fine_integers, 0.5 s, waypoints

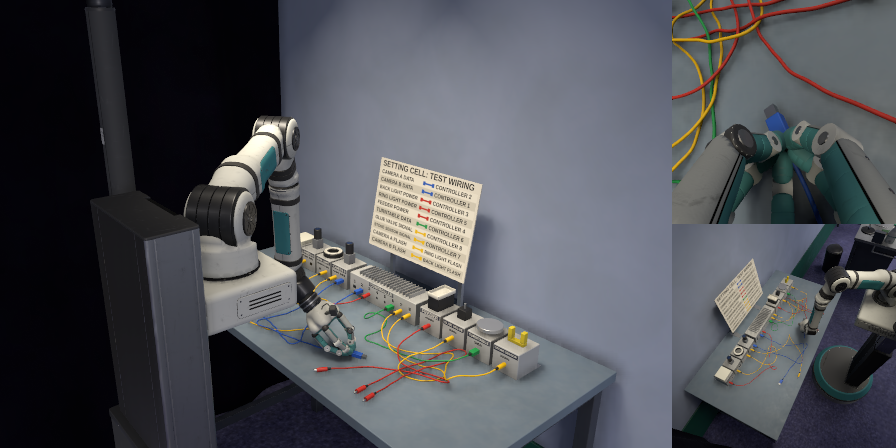R 477 110 843, 35 -59 -73, -38 63 -68, 5, tips 0 -9 146, 11 -4 147, 8 8 145, -7 8 146, -11 -4 146. Base. Camera -479 -1040 1748, 58 74 -34, 78 -62 0
47658,11036,84254,-7374,26541,-10481,457,0,-908,14552,1130,-400,14654,784,788,14549,-727,779,14566,-1115,-385,14644,0,0,0

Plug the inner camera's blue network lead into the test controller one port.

47864,11430,90635,-7639,26367,-10476,0,0,-555,14366,390,-143,14258,335,460,14294,-238,331,14227,-355,-125,14261,5,-4,-1
